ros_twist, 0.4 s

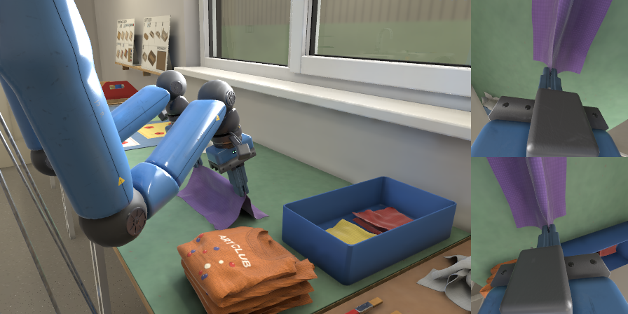R 480 -35 867, 28 0 -96, 96 0 28, 2. L 479 191 867, 28 0 -96, -96 -1 -28, 3. Base. Camera 43 -698 1209, 51 80 -32, 84 -54 0

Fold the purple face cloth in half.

right_twist: {linear: {x: 0.044, y: 0.009, z: 0.070}, angular: {x: -0.01, y: -0.26, z: 0.00}}
right_gripper: {position: 0.001}
left_twist: {linear: {x: 0.046, y: 0.008, z: 0.070}, angular: {x: -0.01, y: -0.25, z: -0.02}}
left_gripper: {position: 0.006}
cmd_vel: {linear: {x: 0.000, y: 0.000}, angular: {z: 0.000}}
